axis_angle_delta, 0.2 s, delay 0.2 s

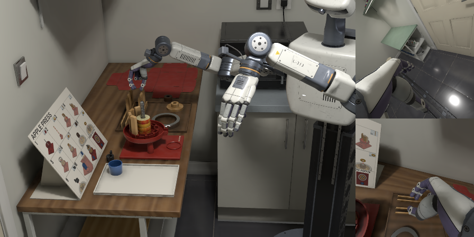R 192 -808 198, 26 4 -97, 18 -98 1, 23, tips 15 28 124, 24 66 125, 6 66 125, -10 40 66, -21 39 59. L 621 -71 417, 0 0 -100, -100 0 0, 96, tips 15 12 123, 21 -106 124, 4 -106 125, -13 -107 122, -28 -104 102. Base. Camera 1675 530 1059, -71 -54 -46, -59 81 -4

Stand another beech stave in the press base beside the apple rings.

right position: -5.8 -4.7 -1.7; rotation: 0.01 0.00 1.00 16.4; gripper: 2.3; thumb: 0.0 -0.1 0.0; index: 0.0 0.1 0.0; middle: 0.0 0.1 0.0; ring: 0.0 0.0 0.0; little: 0.0 0.0 0.0
left position: 0.0 0.0 -0.1
base: 0.0 0.0 0.0
